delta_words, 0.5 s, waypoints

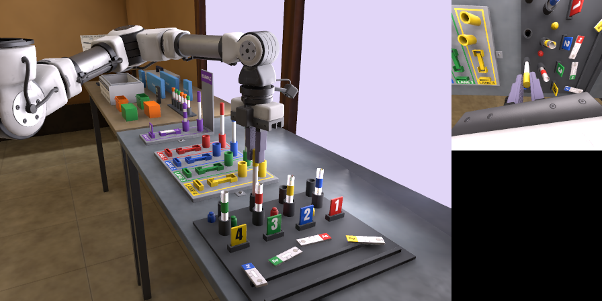R 63 296 724, 0 100 0, 66 0 -75, 14. Base. Camera 1239, 0 36 93, 100 1 0

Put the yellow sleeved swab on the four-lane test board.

R up 29 tipaway 1 close 5 B501500499
